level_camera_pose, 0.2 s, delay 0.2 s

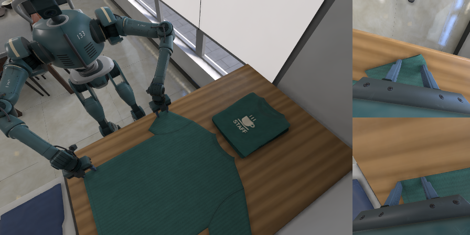R -492 835 191, 0 100 -1, 86 1 52, 50. L -133 832 526, -1 100 -1, 85 1 52, 50. Base. Camera 849, -5 86 51, 100 6 0
R377709298500600499586501552050 L467708382499600499585501552050 B500500500

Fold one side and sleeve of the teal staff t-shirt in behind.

R377710298499600499586501552050 L467710382
